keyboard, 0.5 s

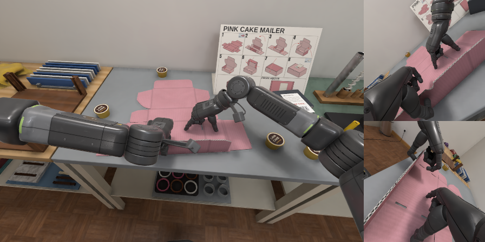R 77 493 402, -1 100 2, -100 -1 4, 73, tips 15 -14 122, 15 105 124, 7 43 75, -10 40 66, -22 39 60. L -45 456 318, 1 99 15, -12 15 -98, 28, tips 17 -17 107, 16 -75 108, 6 -44 74, -9 -40 66, -21 -39 59. Base. Head -3 39. Camera 1265, 1 74 67, 100 -1 0

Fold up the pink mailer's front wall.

R> x15 thumb 0 1 0 L> a4 f11 w34 k1 x3 thumb -1 -1 0
